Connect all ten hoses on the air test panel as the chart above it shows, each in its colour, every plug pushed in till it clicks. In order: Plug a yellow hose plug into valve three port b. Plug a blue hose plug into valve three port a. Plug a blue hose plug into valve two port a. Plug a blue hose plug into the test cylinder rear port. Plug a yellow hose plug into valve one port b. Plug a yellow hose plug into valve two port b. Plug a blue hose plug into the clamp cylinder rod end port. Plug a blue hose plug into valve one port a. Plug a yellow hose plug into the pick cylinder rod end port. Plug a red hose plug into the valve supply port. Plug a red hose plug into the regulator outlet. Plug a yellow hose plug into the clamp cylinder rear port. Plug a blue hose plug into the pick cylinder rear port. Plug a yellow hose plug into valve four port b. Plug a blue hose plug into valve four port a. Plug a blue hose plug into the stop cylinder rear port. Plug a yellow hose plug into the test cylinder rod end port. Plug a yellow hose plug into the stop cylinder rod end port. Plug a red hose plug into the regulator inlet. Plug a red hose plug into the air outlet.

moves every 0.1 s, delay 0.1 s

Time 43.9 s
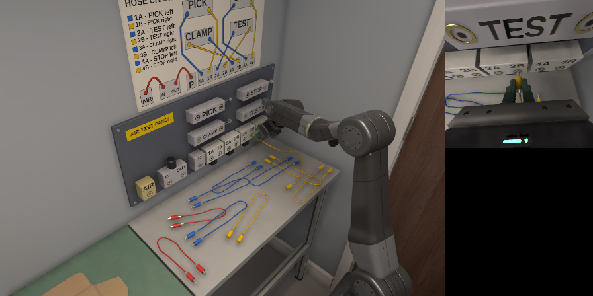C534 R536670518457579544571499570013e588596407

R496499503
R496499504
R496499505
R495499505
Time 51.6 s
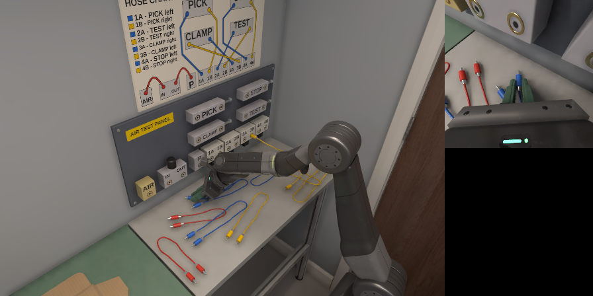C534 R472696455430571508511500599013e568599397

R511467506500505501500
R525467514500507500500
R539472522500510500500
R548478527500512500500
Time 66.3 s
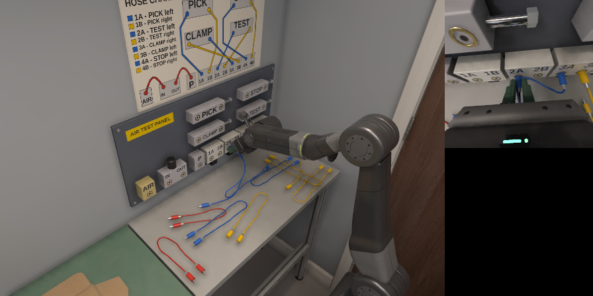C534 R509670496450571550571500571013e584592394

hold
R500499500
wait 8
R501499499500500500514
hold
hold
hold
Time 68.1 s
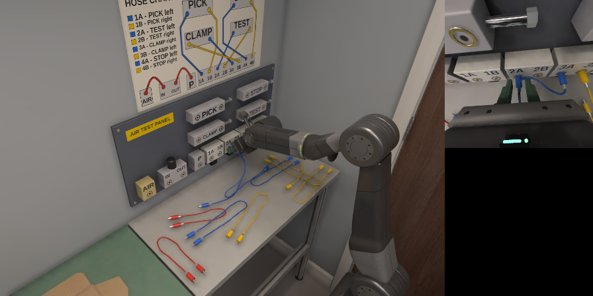C534 R509670496450571549571500571027e584592394

R505485494
R511478489
R516475484
R519477480
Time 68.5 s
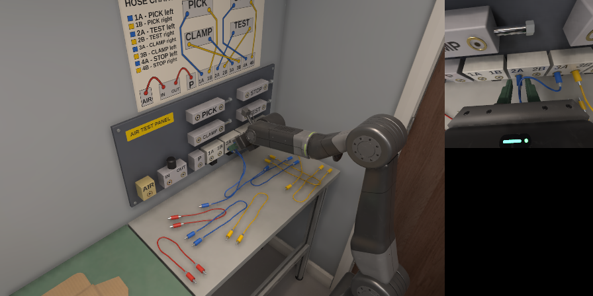C534 R512664493450571550571500571027e588590390

R518483481
R514488486
R509493491
hold
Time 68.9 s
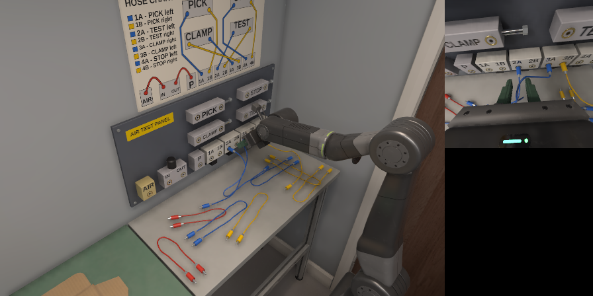C534 R519657486450571550571500570027e596588382

hold
hold
R500499498
hold
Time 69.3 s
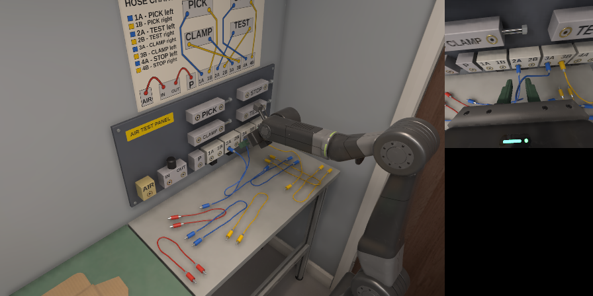C534 R520656485450571550571500570027e597587381

hold
hold
hold
hold
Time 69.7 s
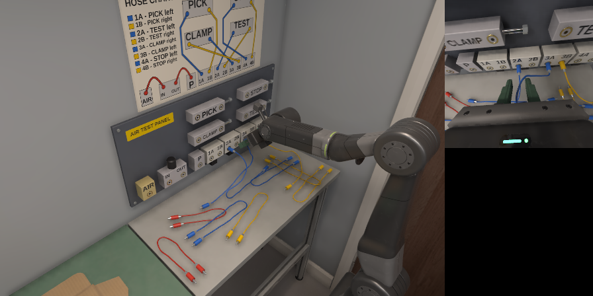C534 R520656485450571550571500571027e597587381

R503501496
R507503492
R512505487
R517507483
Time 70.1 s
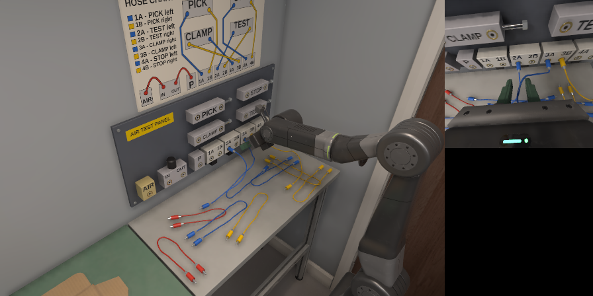C534 R522657483450571550571500571027e598587380

R519508479
R519509478
R518508478
R517507480
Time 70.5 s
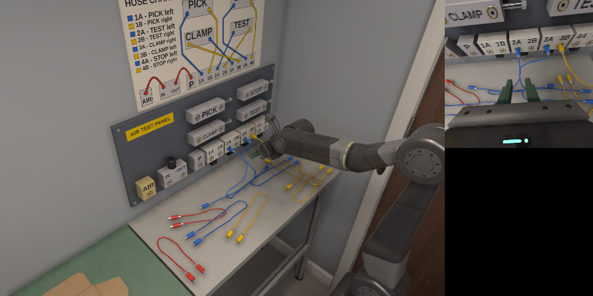C534 R530661474450570550571500571027e605586373

R513504484
R508502490
R504501495
hold
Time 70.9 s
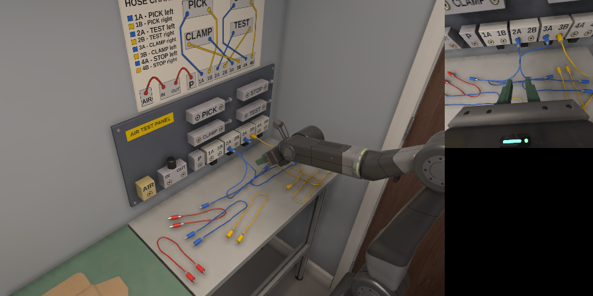C534 R535663468450570550571500571027e610586367

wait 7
R500500500
hold
hold
R504500499500501500503
R507501499500503500500
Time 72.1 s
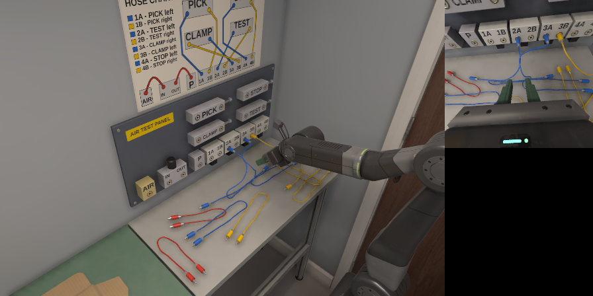C534 R535663468450571550571500571027e611586367

R509506507500508499500
R509512516499512498500
R508516522498516498500
R508517524498519499500
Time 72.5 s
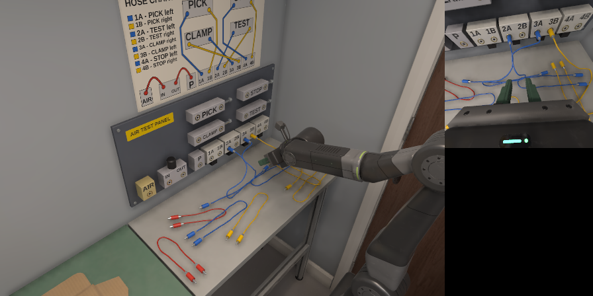C534 R538665470455571554577500564029e609586368

R507517525498522499500
R507518526498524499500
R507521529497527499500
R509523532497530499500
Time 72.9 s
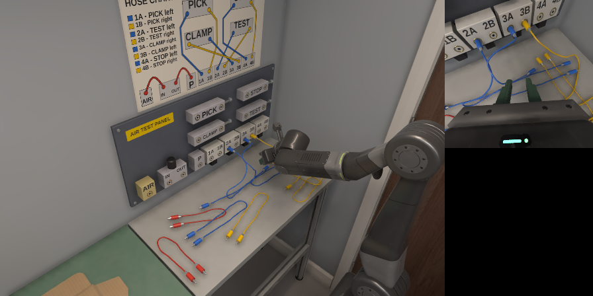C534 R541673481474574562592500539030e599587378

R509524533497528499500
R508522530497523500500
R506518520498515501500
R504512511500508500500
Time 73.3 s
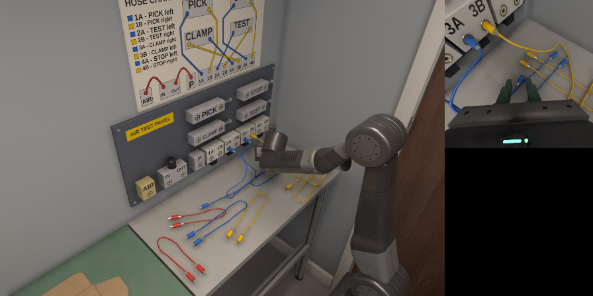C534 R545684496504578562600499494030e586592394

R502505504500504500500
hold
hold
hold
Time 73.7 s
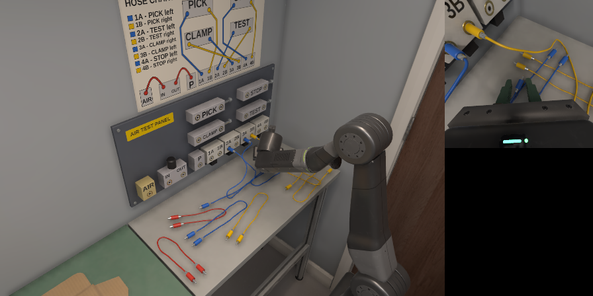C534 R546688499509579561599500486030e583594398

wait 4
R500498499499500500500
R500496500496500500500
R501495500492500501500
R501496500487500502500
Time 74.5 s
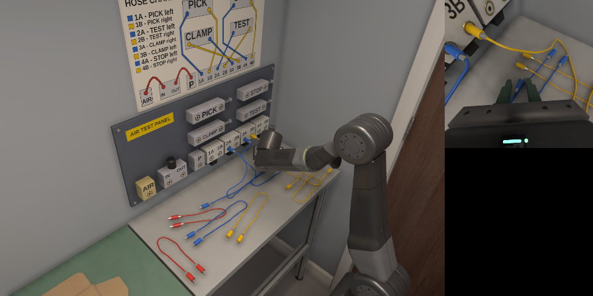C534 R546687499509580560599499486030e583594398

R500497499482499503500
R499498499481499503500
R499500500485500502500
R499501499490500501500
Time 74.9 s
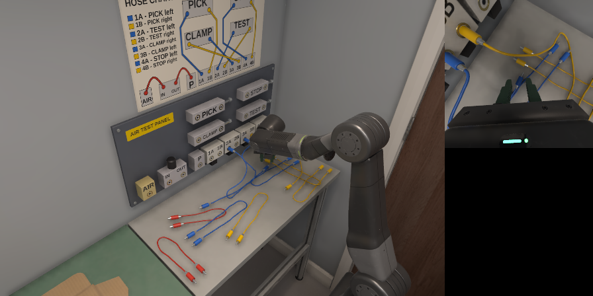C534 R546686500505591541599500487030e582595402

R500500499495500501500
hold
hold
hold
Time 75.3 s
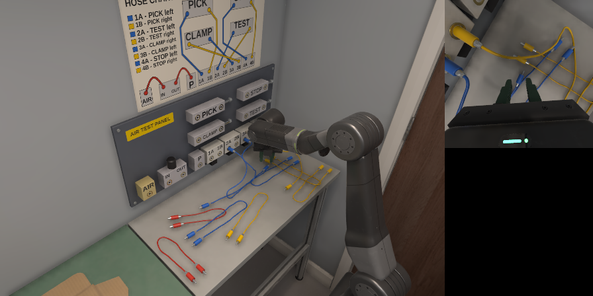C534 R546686500504596529599500487030e581597405

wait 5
R501499498
hold
hold
hold
R501500500503500499503
R501501500506500499500
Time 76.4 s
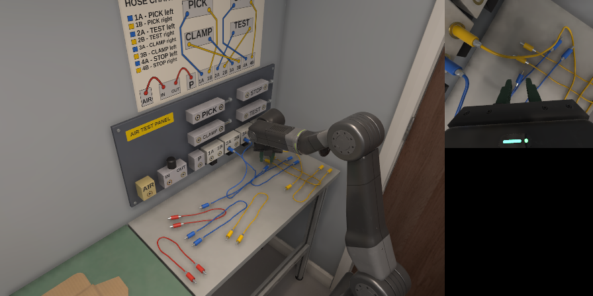C534 R546686499504596529599500487030e581596405

R501503499511501499500
R501505500516502498500
R501507500518501497500
R500508499518501497500
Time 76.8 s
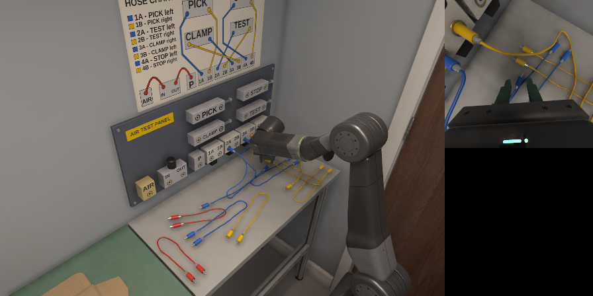C534 R546688500507590544599500486033e582595402

R499512499513501499500
R500516499507500500500
R501514500
R500508499501500500486
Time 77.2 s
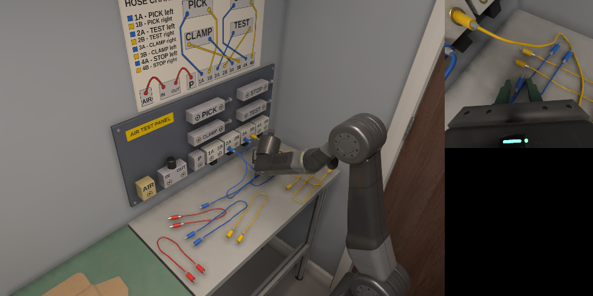C534 R546694500510579560599500485033e581595401

R499503500
R498501501
R496500502
R494499503
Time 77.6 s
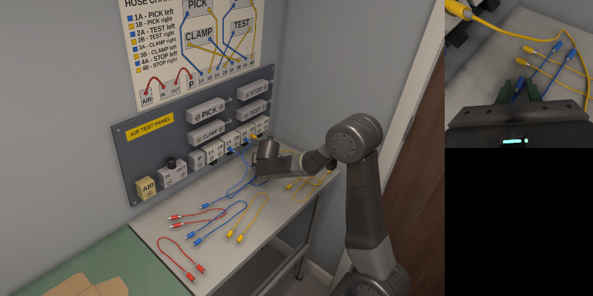C534 R546696500510579561599500485025e579596403

R494499503
R495499503
R497501502
R499504500500500500481
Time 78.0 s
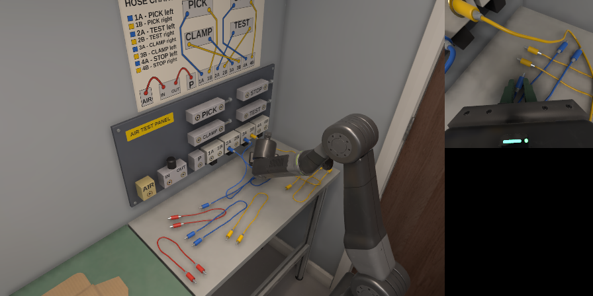C534 R543696501510579561599500485019e578597404

hold
R501501499
hold
hold
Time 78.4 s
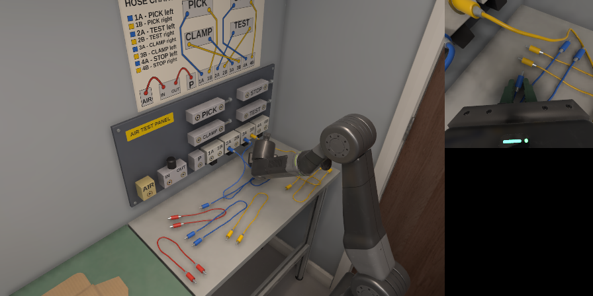C534 R542697502510579561599500485019e577598404

hold
hold
hold
R501494500
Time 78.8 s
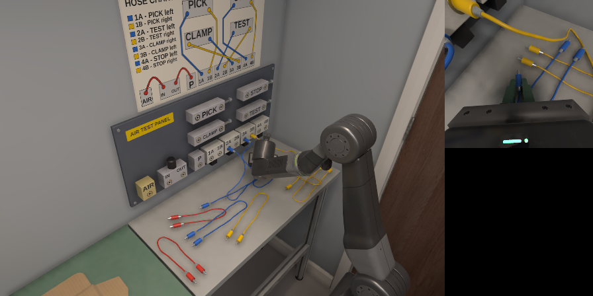C534 R543697502510579561599500485013e577598404

R501486499500499500500
R502473497500496500500
R506462494500493500500
R516458486500489500500
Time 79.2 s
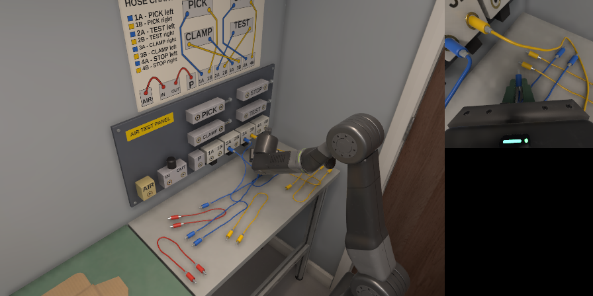C534 R543689501507579561599500489013e580596401

R525460478500485500500
R528462474500482500500
R526463474500481500500
R516460481500481500500
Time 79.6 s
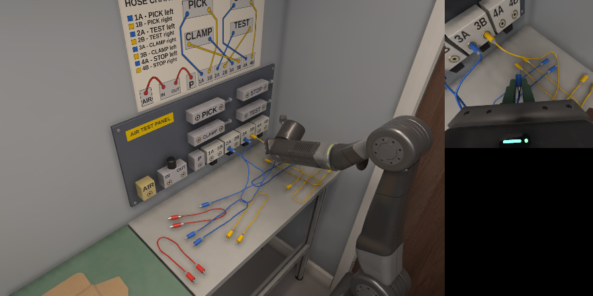C534 R553672492492579561599500513013e596588385

R506455489500481499500
R494451498500480499500
R486449505499479500500
R481456510499481500500
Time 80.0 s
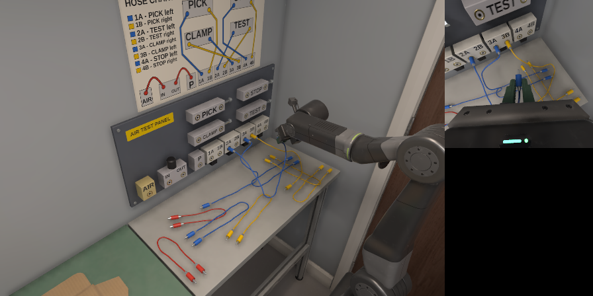C534 R554651488474579556591500542013e606586373

R477467514500484500500
R472484522501485500500
R468498529501486500500
R467506532500489500500
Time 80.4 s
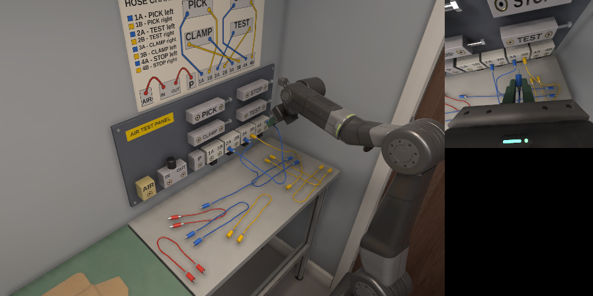C534 R543640496461579548578500563013e602587380

R470507529500491500500
R478505521
R487502512
R494499504
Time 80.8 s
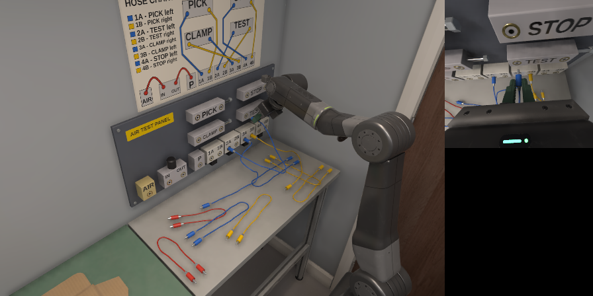C534 R532643508457579543571500571013e592591395

R499499500
hold
hold
hold
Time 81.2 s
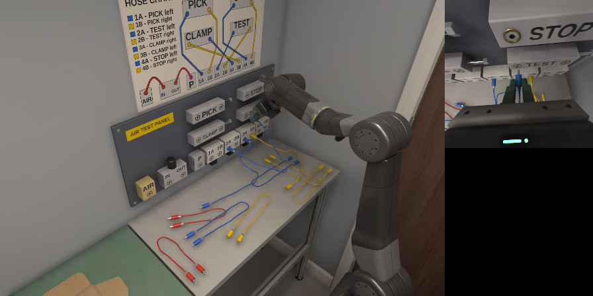C534 R531643508457579544571500571013e591591397

hold
hold
hold
hold
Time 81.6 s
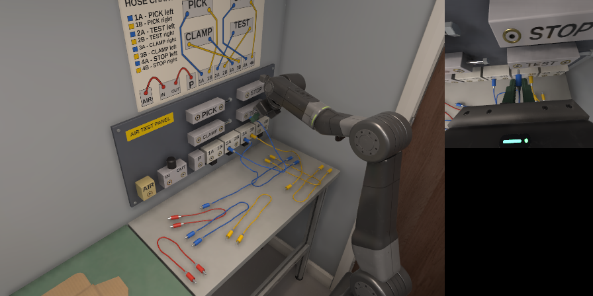C534 R531643508457579544571500571013e591591397

hold
hold
hold
hold
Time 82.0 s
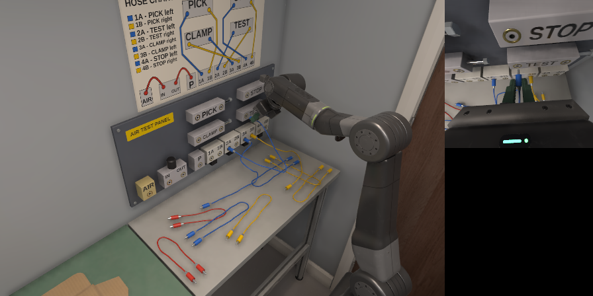C534 R531643508457579544571500571013e591591397

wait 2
R500499500500499500500
R499499501
R498499501499500500500
R497499502
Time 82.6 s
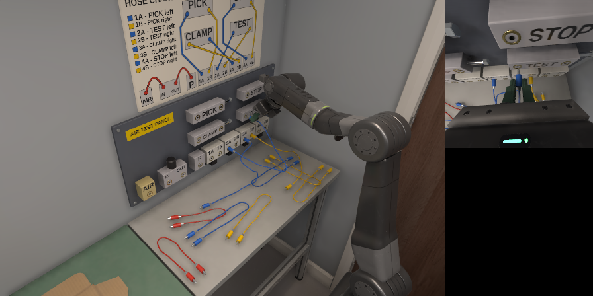C534 R531643509456579543570500571013e591592397

R496499503
R497499503
R497499502
R497499502
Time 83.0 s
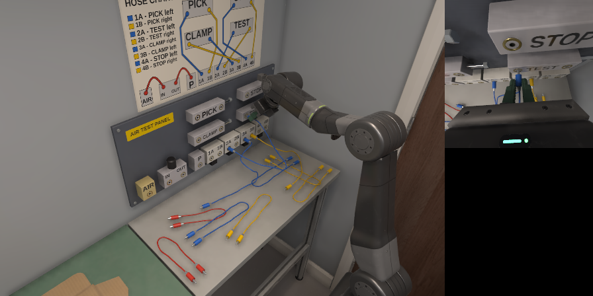C534 R529643510456579542570500571013e590592399

R497500503
R496500504
R496500504
R496500505
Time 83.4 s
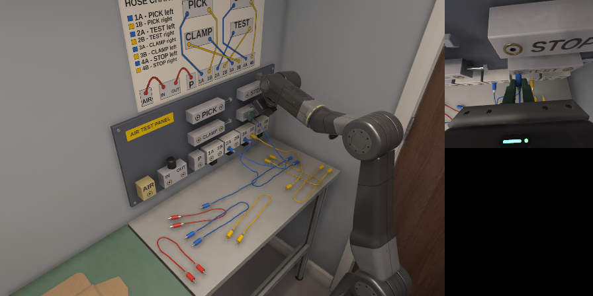C534 R528643511457580542570501571013e589593401

R495500505
R494500506
R494500506
R493500507
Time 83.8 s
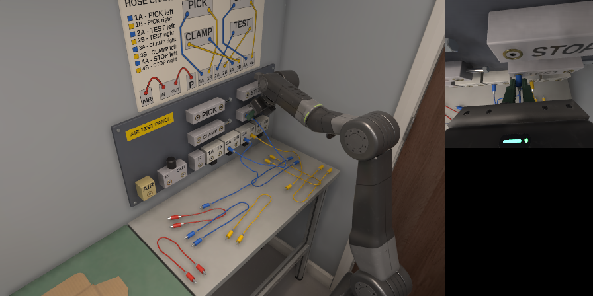C534 R527643512457580542570501571013e588594402

R500500500
hold
hold
hold
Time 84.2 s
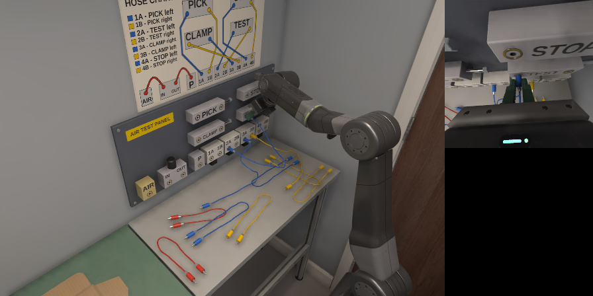C534 R527643512457579543570500571013e588594401

hold
R499499500500500500500
hold
R500499500501500500516
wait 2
